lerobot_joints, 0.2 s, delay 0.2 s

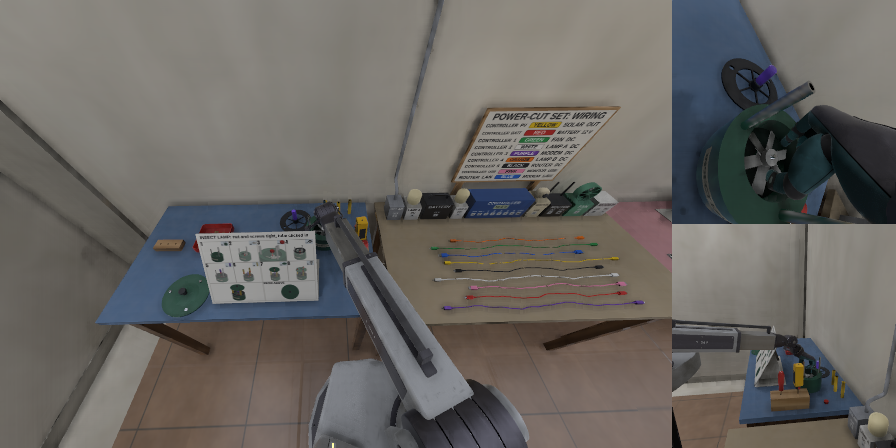R joints -37 79 157 -11 -43 -1, 648 424 95, 11 -17 -98, 77 64 -3, 21, tips 15 20 122, 15 75 123, 7 36 86, -8 32 79, -18 32 70. Torso joints 717. Base. Camera 28 192 893, 62 17 -77, 27 -96 0
{"j1.pos": -36.9, "j2.pos": 79.1, "j3.pos": 156.6, "j4.pos": -11.0, "j5.pos": -43.2, "j6.pos": -1.3, "grip.pos": 22, "thumb_x.pos": 15.5, "thumb_y.pos": 19.8, "thumb_z.pos": 122.2, "index_x.pos": 15.2, "index_y.pos": 74.9, "index_z.pos": 123.0, "middle_x.pos": 6.6, "middle_y.pos": 36.1, "middle_z.pos": 86.0, "ring_x.pos": -8.3, "ring_y.pos": 31.6, "ring_z.pos": 78.5, "little_x.pos": -17.9, "little_y.pos": 32.4, "little_z.pos": 70.5, "t1.pos": 716.7, "forward.pos": 0.0, "left.pos": 0.0, "turn_left.pos": 0.0}

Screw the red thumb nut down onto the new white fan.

{"j1.pos": -36.8, "j2.pos": 85.0, "j3.pos": 148.0, "j4.pos": -9.9, "j5.pos": -49.1, "j6.pos": -2.9, "grip.pos": 22, "thumb_x.pos": 15.5, "thumb_y.pos": 20.0, "thumb_z.pos": 122.2, "index_x.pos": 15.1, "index_y.pos": 75.2, "index_z.pos": 123.0, "middle_x.pos": 6.5, "middle_y.pos": 36.0, "middle_z.pos": 85.9, "ring_x.pos": -8.3, "ring_y.pos": 31.6, "ring_z.pos": 78.3, "little_x.pos": -18.3, "little_y.pos": 32.7, "little_z.pos": 70.1, "t1.pos": 716.7, "forward.pos": 0.0, "left.pos": -0.1, "turn_left.pos": 0.0}
